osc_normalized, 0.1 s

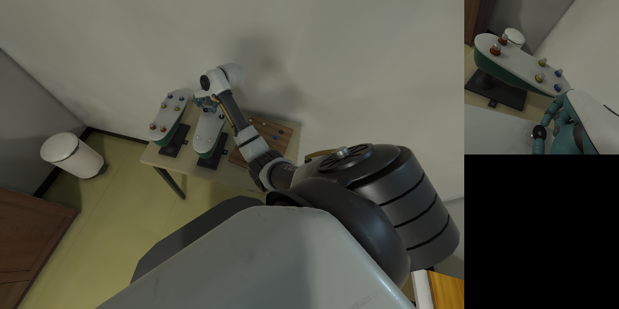R 549 -239 197, 0 0 -100, 88 48 0, 10, tips 18 29 107, 18 63 108, 6 45 64, -10 42 58, -22 41 52. Base. Head -33 61. Camera 47 -39 785, 40 -26 -88, -54 -84 0

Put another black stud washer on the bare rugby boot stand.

[0.000, 0.002, -0.008, 0.000, 0.000, 0.000, 1.00, 0.000, 0.000, 0.000, 0.000, 0.000, 0.000, 0.000, 0.000, 0.000, 0.000, 0.000, 0.000, 0.000, 0.000, 0.000, 0.000, 0.000, 0.000, 0.000, 0.000]
